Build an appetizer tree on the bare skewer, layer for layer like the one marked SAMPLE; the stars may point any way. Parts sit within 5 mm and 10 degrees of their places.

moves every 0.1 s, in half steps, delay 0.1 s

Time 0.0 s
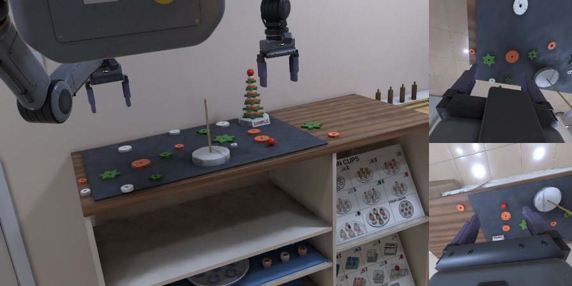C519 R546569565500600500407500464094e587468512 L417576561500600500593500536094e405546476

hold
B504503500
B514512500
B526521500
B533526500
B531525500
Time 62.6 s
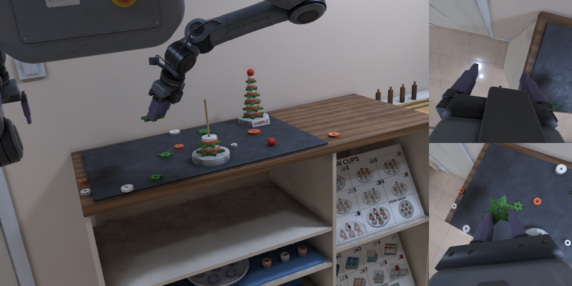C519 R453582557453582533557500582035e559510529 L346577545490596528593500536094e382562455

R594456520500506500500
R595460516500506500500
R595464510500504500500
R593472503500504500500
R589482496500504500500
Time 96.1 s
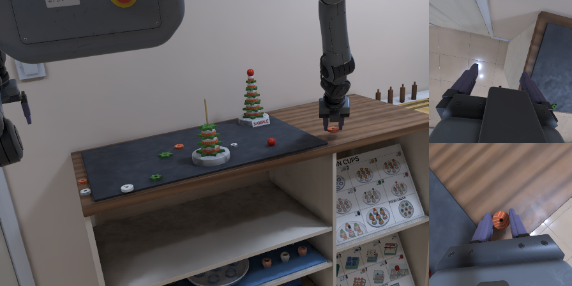C519 R594617595511582556598500480037e572498517 L346577545490596527593500536094e382562455

R429430477500478500500
R416440473499476501500
R407446473499474501500
R403452472500472500500
R402456470501470501500
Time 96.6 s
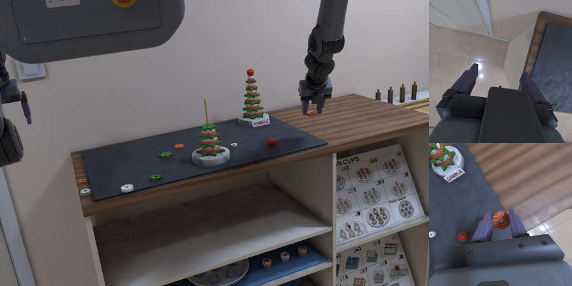C519 R573599588499582557600500502037e578480507 L346577545490596527593500536094e382562455

R403458469500468503500
R402458470499466501500
R400460469500466500500e505476477
R400460469500468500500
R399460470499468501500
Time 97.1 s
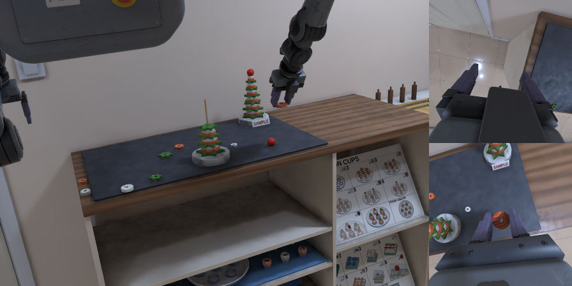C519 R546587579482582555595500532037e580471500 L346577545490596527593500536094e382562455

R400462472499468501500
R402462470500468500500
R402462470500468500500
R400462472499468501500
R400462472499470501500
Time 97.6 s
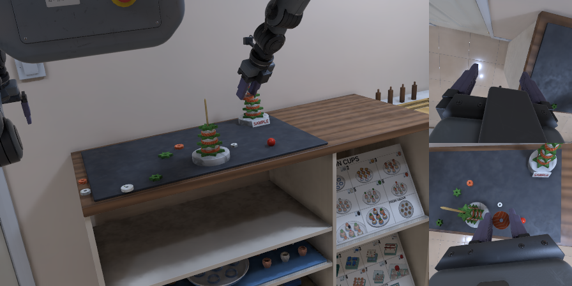C519 R518576571466582546581500559037e580468498 L346577545490596527593500536094e382562455

R400466472500474500500
R400474475500476500500
R405482479500478500500
R429492485500484500500
R459502491499492501500
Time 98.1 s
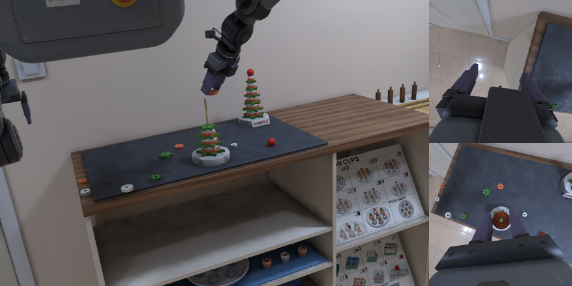C519 R491569564457582537564499576037e579473505 L346577545489596527593500536094e382562455

R482504496
hold
hold
hold
R500506500
R500512500
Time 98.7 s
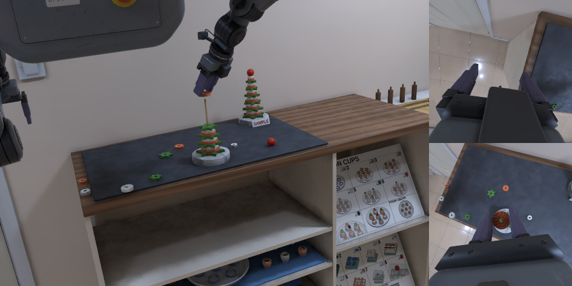C519 R488570563455582536563500578037e578477508 L346577545490596527593500536094e382562455

R500518500
R500524500
R500534500
R499542499
R500552500
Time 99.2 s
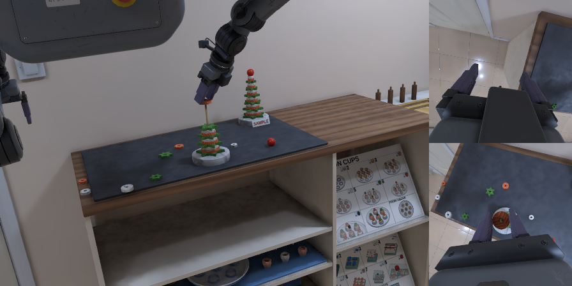C519 R488577563455582536563500578037e577480510 L346577545490596527593500536094e382562455

R500562500
R500558500
R501548499501500499500
R503534500
R500524500500500500514
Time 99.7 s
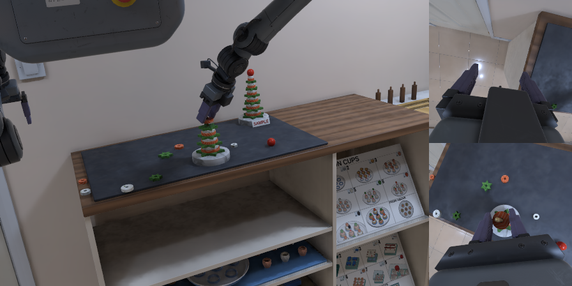C519 R488592563456582536563500578037e575488514 L346577545489596527593500536094e382562455

R500512500
hold
hold
hold
hold
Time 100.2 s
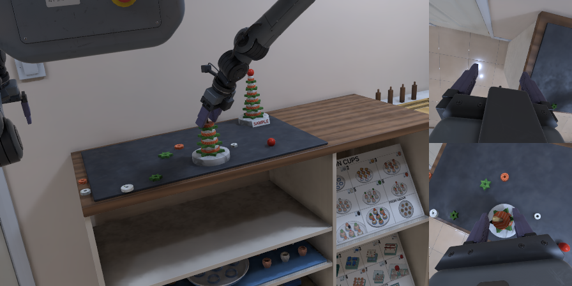C519 R488594563456582536563500578051e574490515 L346577545490596527593500536094e382562455

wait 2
R511478491
R522458480
R527464468500498500500
R520484456500496500500
R498510435500494500500
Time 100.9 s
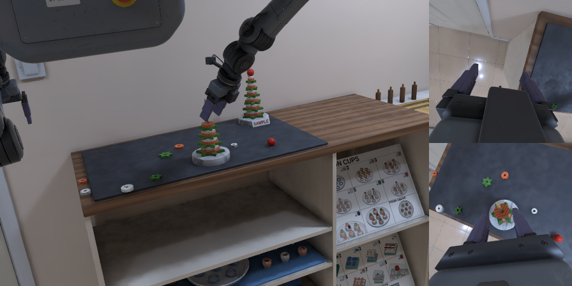C519 R492587558455582535562500578051e577482510 L346577546490596527593500536094e382562455

R475530421500492500500
R448540424500490500500
R427540431500488500500
R413536440500488500500
R407532447500488500500e466586536
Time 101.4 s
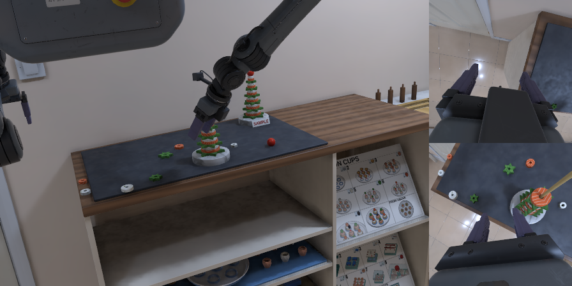C519 R480596538452582531555500584051e576490512 L346577545489596527593500536094e382562455

R403528455500488500500
R400526463501488501500
R400528463500490500500
R397528466500490500500
R399530470500490500500
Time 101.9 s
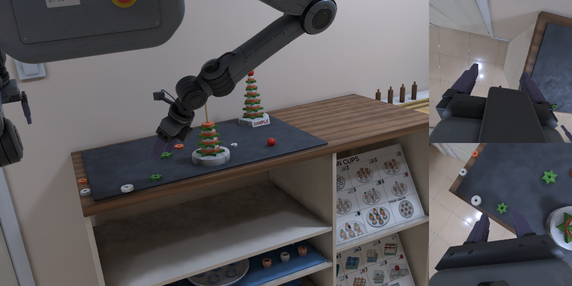C519 R452604527449582526545500589051e562515521 L346577545489596527593500536094e382562455

R402534473499490501500
R412542474499490501500e421566516
R427548478500492500500
R456540486
R483530492
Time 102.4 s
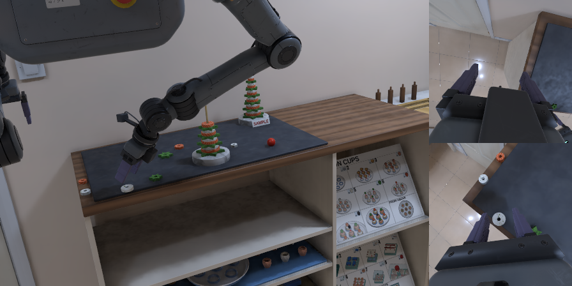C519 R428615520447582522537500593051e541536526 L346577545489596527593500536094e382562455

R498516496
hold
R500500500
hold
R500502500
R500510500
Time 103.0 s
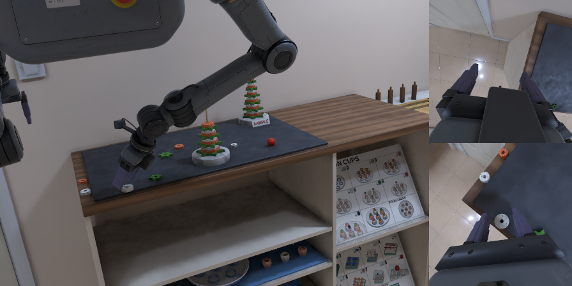C519 R427618519447582522537500593051e538538525 L346577545490596527593500536094e382562455

R501518499500498500500
R501516499
R500512500
R500506500
hold
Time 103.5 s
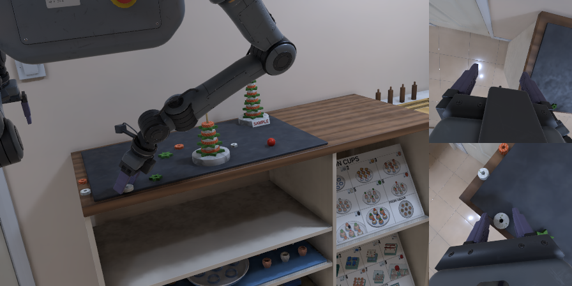C519 R427622519447582521537500593051e537539524 L346577545490596527593500536094e382562455

hold
R500500500500500500478
hold
hold
hold
hold
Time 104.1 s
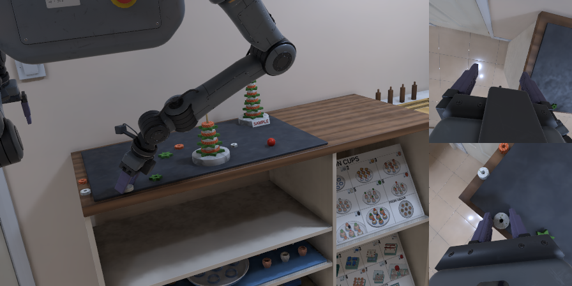C519 R427622519447582521537500593034e537539524 L346577545490596527593500536094e382562455

hold
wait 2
R503478503500502500500
R506456508500506500500
R522440529500512500500
R540432548500518500500
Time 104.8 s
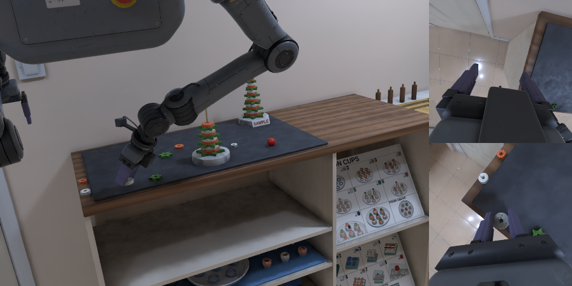C519 R429615520447582523540500592033e539538525 L346577545490596527593500536094e382562455

R556432564500520500500
R561436569500522500500
R564438569500522500500
R567440566500522500500
R570440566500522500500
